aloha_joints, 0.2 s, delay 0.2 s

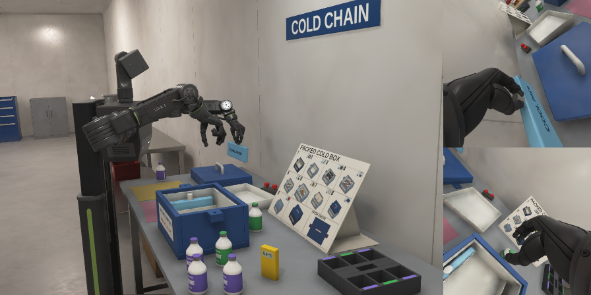R joints 144 88 -121 118 102 -72 2, 432 -337 313, 0 0 -100, 87 50 0, 34, tips 13 16 105, 20 63 105, 5 62 105, -9 34 55, -18 33 50. L joints 90 76 -91 76 122 -67 -60, 517 445 179, 0 0 -100, -60 80 0, 9, tips 8 -29 103, 18 -46 104, 5 -54 106, -8 -36 47, -18 -35 43. Torso joints 724. Base. Camera 514 -1771 563, -3 98 -18, 100 3 -4
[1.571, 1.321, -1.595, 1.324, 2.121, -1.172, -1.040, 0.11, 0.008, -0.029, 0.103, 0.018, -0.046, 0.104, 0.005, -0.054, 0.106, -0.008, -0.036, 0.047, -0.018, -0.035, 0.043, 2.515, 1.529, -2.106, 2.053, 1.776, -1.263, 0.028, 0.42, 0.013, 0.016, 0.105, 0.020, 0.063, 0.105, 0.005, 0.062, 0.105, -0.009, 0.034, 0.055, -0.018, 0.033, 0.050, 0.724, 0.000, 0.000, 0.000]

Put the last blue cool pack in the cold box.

[1.646, 1.429, -1.576, 1.663, 1.911, -1.071, -0.560, 0.00, 0.018, -0.060, 0.086, 0.017, -0.034, 0.098, 0.004, -0.032, 0.094, -0.008, -0.036, 0.047, -0.018, -0.035, 0.043, 2.514, 1.530, -2.106, 2.053, 1.776, -1.262, 0.028, 0.42, 0.013, 0.015, 0.104, 0.020, 0.063, 0.105, 0.004, 0.062, 0.105, -0.009, 0.034, 0.055, -0.017, 0.033, 0.051, 0.724, 0.000, 0.000, 0.000]
